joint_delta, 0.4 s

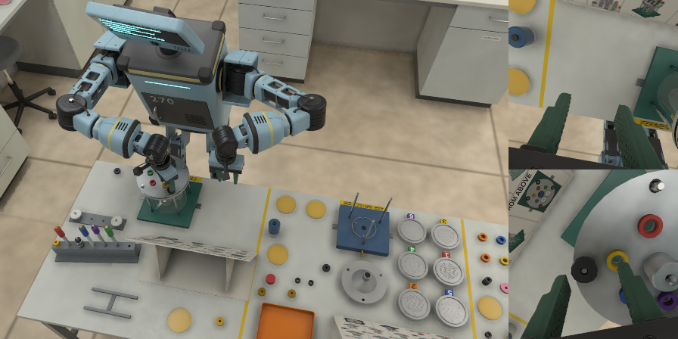R joints 115 4 -101 93 100 -79 123, 406 56 242, -1 1 -100, -59 -81 -1, 48. L joints 127 61 -102 121 -78 91 -121, 389 283 313, 0 0 -100, 0 -100 0, 45. Torso joints 486. Base. Camera 1203 547 1539, -58 -12 -81, -21 98 0

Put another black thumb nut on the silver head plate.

R511593517617495486353500 B500500500
